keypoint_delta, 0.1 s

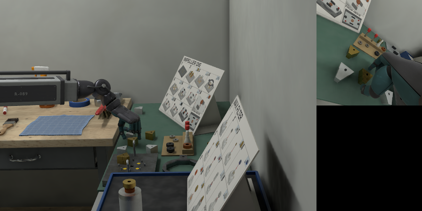R -135 633 1738, 1 100 0, 97 -1 -26, 26, tips 15 16 122, 16 79 123, 6 36 86, -8 31 78, -18 32 70. Base. Camera 1573, -1 28 96, 100 4 0

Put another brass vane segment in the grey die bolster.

R499516500505500499496500501t500500500i500500500m500500500r500500500l500500500 B500500500
